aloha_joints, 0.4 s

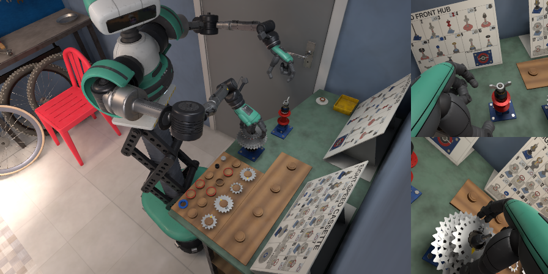R joints 91 17 -111 104 49 -86 116, 445 -1 136, 1 -3 -100, 94 -35 2, 84, tips 15 -2 125, 24 97 125, 6 97 125, -10 42 58, -22 41 53. L joints 45 59 -39 101 79 -60 25, 525 213 251, -8 -42 -90, -98 19 -1, 40, tips 15 -9 117, 15 -85 118, 6 -43 75, -9 -40 66, -21 -39 60. Torso joints 383. Base. Camera 567 -792 995, -26 62 -74, 95 28 -10
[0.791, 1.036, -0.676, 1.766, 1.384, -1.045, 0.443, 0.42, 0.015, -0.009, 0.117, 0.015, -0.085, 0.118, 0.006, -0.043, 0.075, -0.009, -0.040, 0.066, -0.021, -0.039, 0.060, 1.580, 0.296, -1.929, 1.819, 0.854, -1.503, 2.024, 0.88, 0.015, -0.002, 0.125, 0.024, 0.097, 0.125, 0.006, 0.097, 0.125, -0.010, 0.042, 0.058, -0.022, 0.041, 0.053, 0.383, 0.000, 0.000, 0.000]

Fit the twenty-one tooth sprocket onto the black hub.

[0.791, 1.035, -0.675, 1.766, 1.384, -1.045, 0.443, 0.42, 0.016, -0.009, 0.117, 0.015, -0.084, 0.118, 0.006, -0.043, 0.075, -0.009, -0.040, 0.065, -0.021, -0.039, 0.060, 1.576, 0.296, -1.931, 1.820, 0.851, -1.504, 2.027, 0.72, 0.016, 0.005, 0.126, 0.024, 0.094, 0.125, 0.007, 0.095, 0.125, -0.011, 0.042, 0.058, -0.021, 0.041, 0.053, 0.383, 0.000, 0.000, 0.000]
